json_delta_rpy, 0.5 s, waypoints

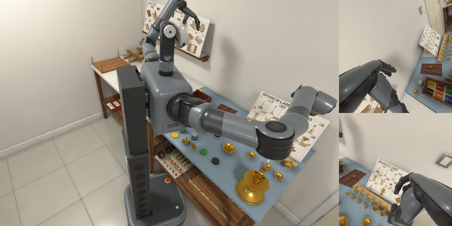R 616 -247 385, -13 27 -95, 89 45 1, 14, tips 18 25 107, 26 65 109, 6 44 75, -13 40 67. L 399 548 586, 0 0 -100, -98 20 -1, 96, tips 17 13 122, 29 -106 123, 6 -107 125, -18 -107 121. Base. Camera -199 -720 966, 28 72 -63, 95 -32 5

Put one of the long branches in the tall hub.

{"right": {"position": {"x": 53.4, "y": 56.1, "z": 48.8}, "rotation": {"roll": -0.9, "pitch": -0.1, "yaw": -27.6}, "grip": 0.08, "thumb": {"thumb_x": 0.0, "thumb_y": 2.1, "thumb_z": 0.5}, "index": {"index_x": -0.2, "index_y": -2.5, "index_z": 0.3}, "middle": {"middle_x": 0.0, "middle_y": -0.4, "middle_z": -0.6}, "ring": {"ring_x": 0.0, "ring_y": 0.3, "ring_z": -0.7}}, "left": {"position": {"x": 0.2, "y": -0.2, "z": 0.1}, "rotation": {"roll": 0.0, "pitch": 0.1, "yaw": 0.0}}, "base": {"forward": 0.3, "left": 0.0, "turn_left": 0.0}}
